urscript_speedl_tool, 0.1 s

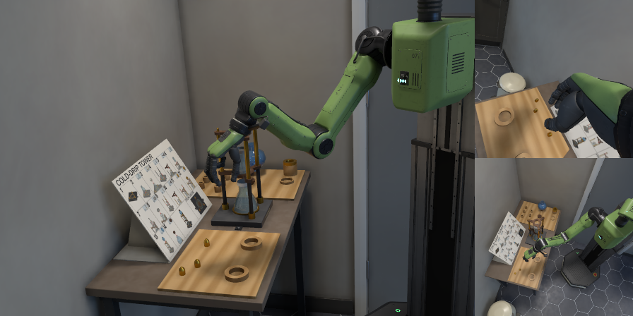R -76 521 1348, 0 100 0, -94 0 -34, 30, tips 15 24 125, 24 70 126, 6 69 126, -10 40 66. Base. Camera 780, -3 32 95, 100 8 0

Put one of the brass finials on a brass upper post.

speedl(in_tool([-0.125, 0.062, 0.186, -0.01, 0.00, 0.30]), a=5)
rq_move(176)
set_thumb([0.000, 0.000, 0.000])
set_index([0.000, 0.000, 0.000])
set_middle([0.000, 0.000, 0.000])
set_ring([0.000, 0.000, 0.000])
set_base([0.000, 0.000, 0.00])
